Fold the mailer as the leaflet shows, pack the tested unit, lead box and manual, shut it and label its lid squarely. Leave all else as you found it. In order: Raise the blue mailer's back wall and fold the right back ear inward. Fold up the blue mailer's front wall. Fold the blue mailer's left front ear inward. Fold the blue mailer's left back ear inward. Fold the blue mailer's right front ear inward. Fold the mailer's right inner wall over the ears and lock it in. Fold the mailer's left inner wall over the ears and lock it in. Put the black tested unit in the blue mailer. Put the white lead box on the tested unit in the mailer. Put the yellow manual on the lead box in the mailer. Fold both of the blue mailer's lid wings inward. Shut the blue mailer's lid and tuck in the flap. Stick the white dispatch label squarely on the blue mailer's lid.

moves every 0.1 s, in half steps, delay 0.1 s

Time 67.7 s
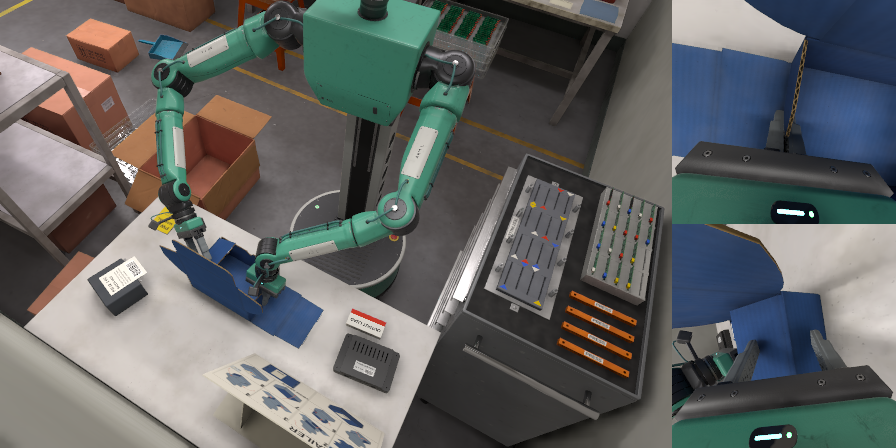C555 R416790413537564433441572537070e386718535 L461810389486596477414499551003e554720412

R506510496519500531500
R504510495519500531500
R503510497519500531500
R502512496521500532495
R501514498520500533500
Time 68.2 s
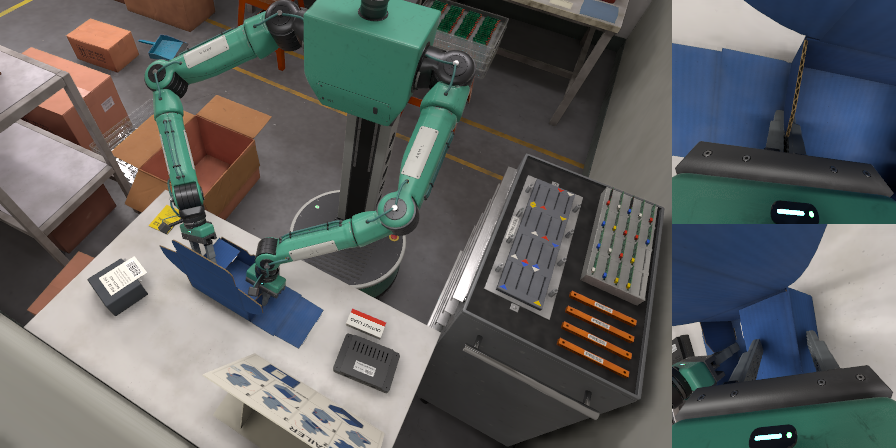C555 R418793411516583446424545547056e385712524 L461810389486596477414499551003e554721412

R502514496518500533500e514496451
R501514498519500531500
R499514497521500532500
R498516499521500532500
R496516500517502530500
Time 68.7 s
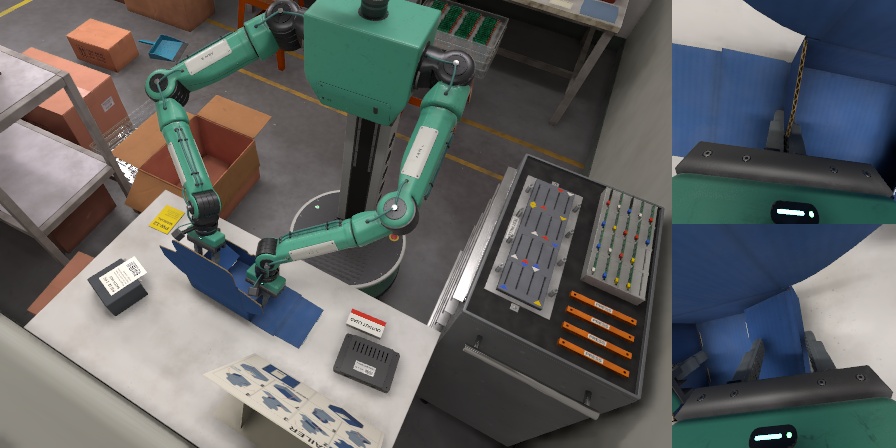C555 R419796411491592462416513552054e388711513 L461810389486596477414499551003e553720412

R492528503512502521500
R489542506507500510482
R487552509
R487552509e508518497
R488536508
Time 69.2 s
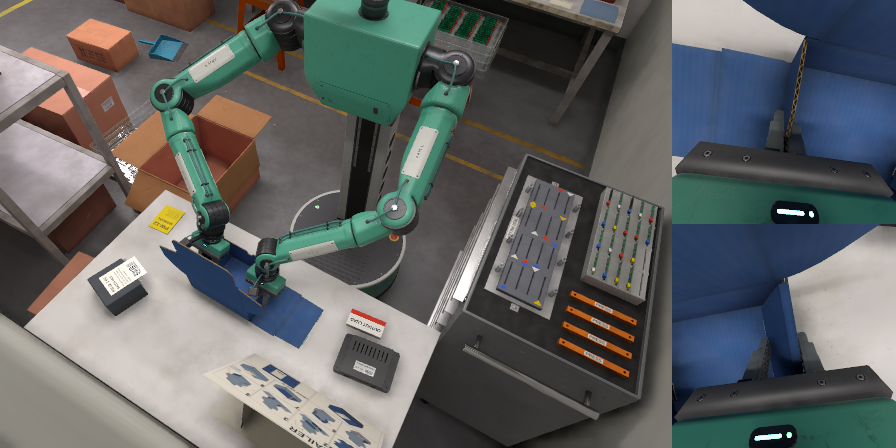C555 R417805412480593468415500552037e392714507 L461810389486596477414499551003e553720412

R488510508500502500487
R488496508
R485496509
R488496508 L506520501
R490496507501500503490
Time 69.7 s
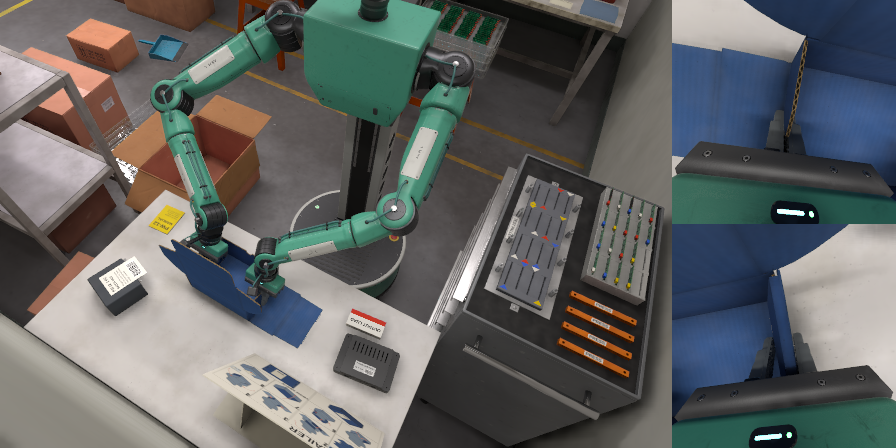C555 R415808413481593468415501553025e392716508 L460810389485596477414499551003e553721412

R491496505501500503475
R492500503
R495510502
R497520503503500503492
R497528501
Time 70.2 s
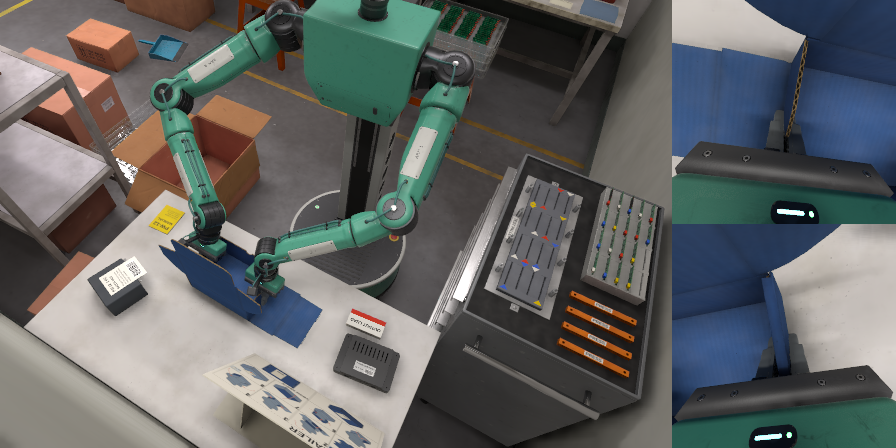C555 R414807414482593467415502553013e391715509 L460810389485596477414499551003e553721412

R497534501
R497540501
R497544501
R497546501
R497546501503502503510
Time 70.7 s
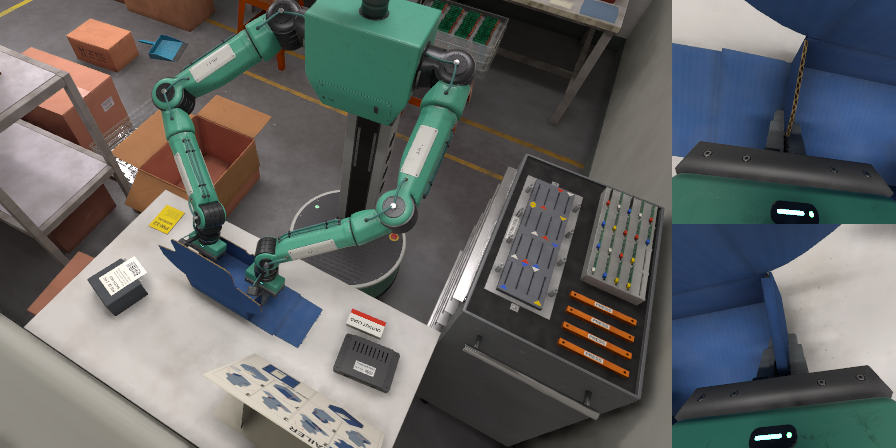C555 R414807414482593467415502552013e392716508 L460810389485596477414499550003e552721413

hold
hold
hold
R496536498
R496536498497502507491
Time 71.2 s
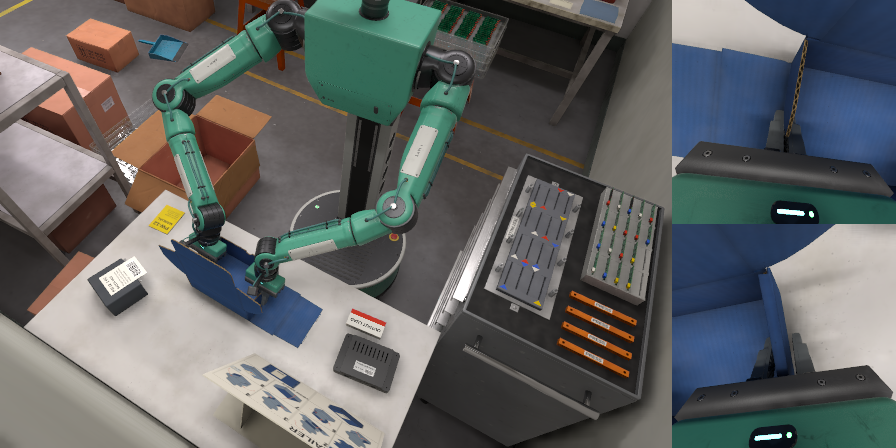C555 R414809414483594470415501552023e392716507 L460810389485596477414499550003e552721413

hold
hold
hold
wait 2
R494514493495498506500
R492494490495498506486
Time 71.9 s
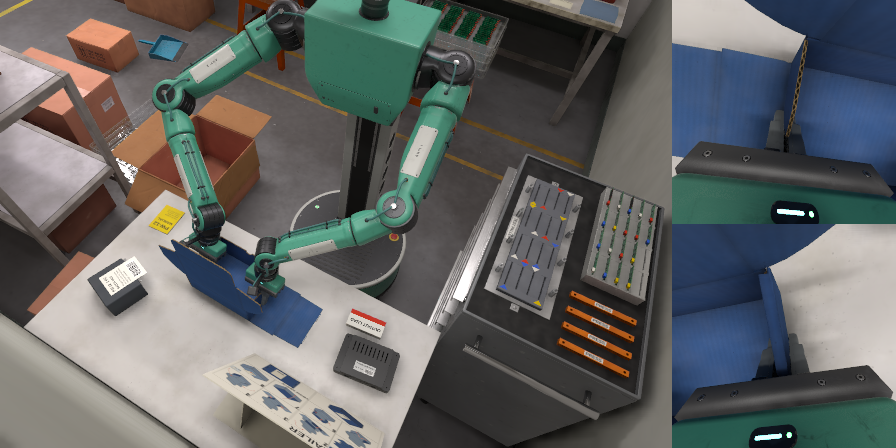C555 R414809414483594470415501552014e392716507 L460810389485596477414499550003e553721412

R490492489
R493496492497500505500e501492494
hold
hold
hold
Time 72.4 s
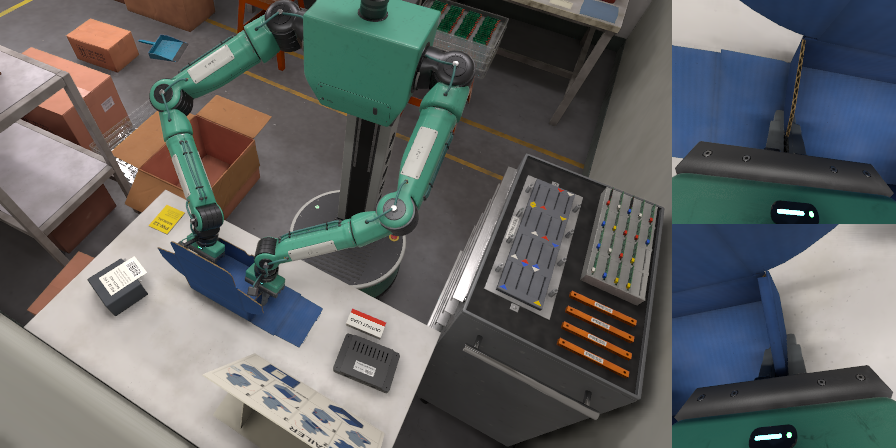C555 R413808413483594469414501550009e392714507 L460810389486596477413499550003e553721412

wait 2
R498508499
R498518499496502505505
R500524500
R497532501
R497540501
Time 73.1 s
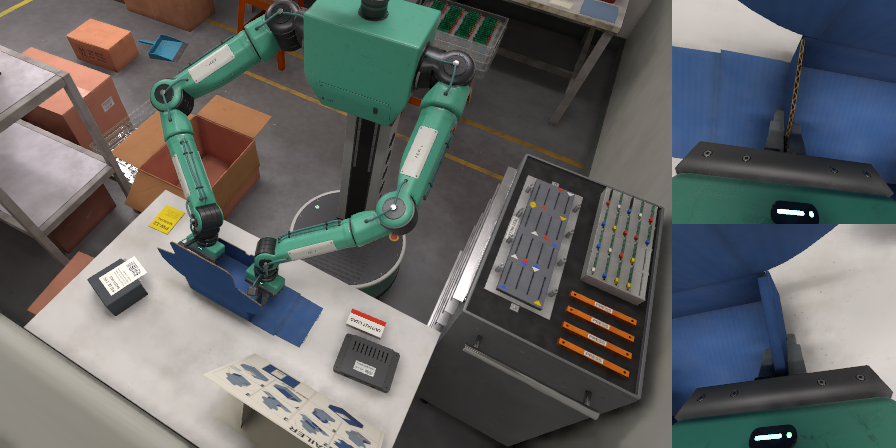C555 R413808413483594469414501550009e392715507 L460810389486596477413499550003e553721412

R497546501
R499548502
R498546504498502504510
R499504497500500500500 L499504497500500500500
hold
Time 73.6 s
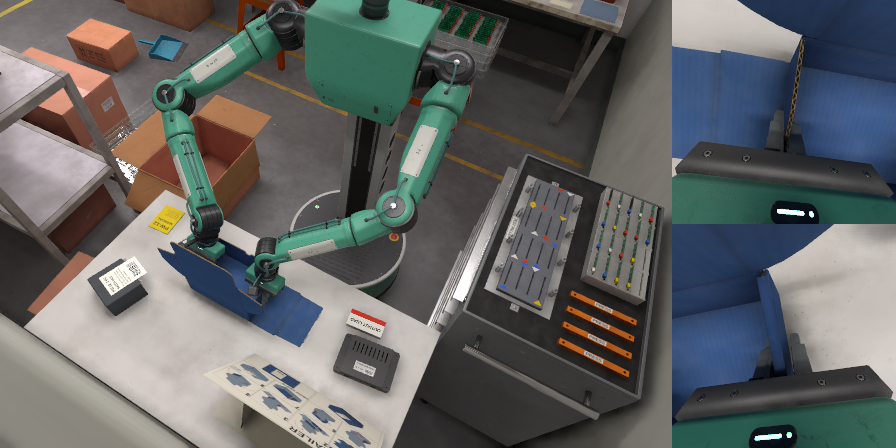C555 R413809413483593469413501550018e393716507 L460810389486596477413499550003e552721413

hold
hold
R503502503497500503490
hold
hold
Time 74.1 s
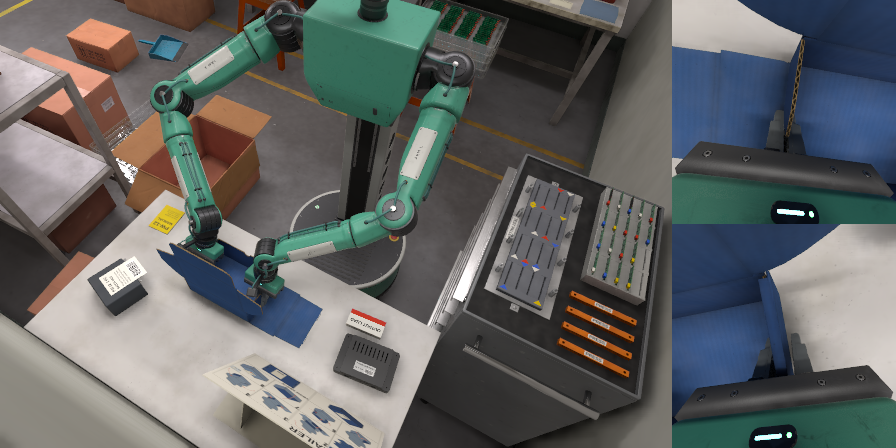C555 R413808412483594469413501550016e392715507 L460810388486596477413499550003e553720412

R502504496497498503500
R499502493495496506503 L504504502500502500500
R499502493
hold
hold
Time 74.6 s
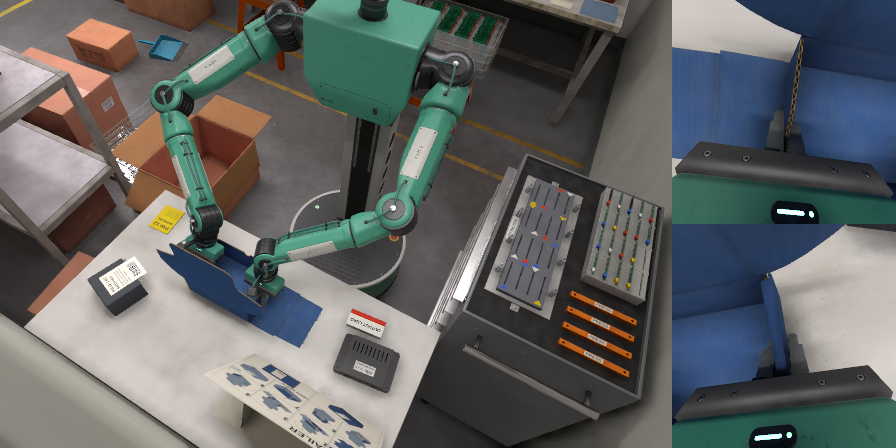C555 R412808411482593467413500549014e392715507 L460810388486596477413499550003e553720412

R503504499499500502495
hold
R503504499500500500497
hold
R504508502 L502504501500502500522
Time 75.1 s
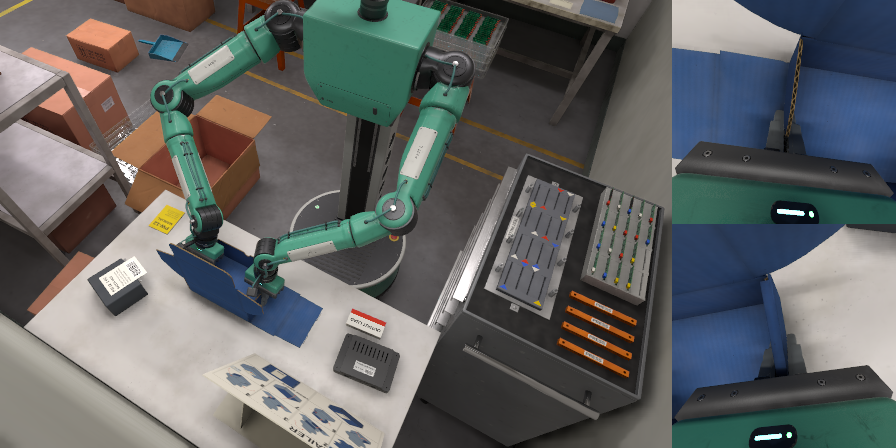C555 R412808411482592467413500549009e392715507 L460810388486596477413500550003e553720412

R502514501
R502516501 L504480502
L501440503503500499500
L502406501503496497500e513452473
L503398503503496497500e511446472
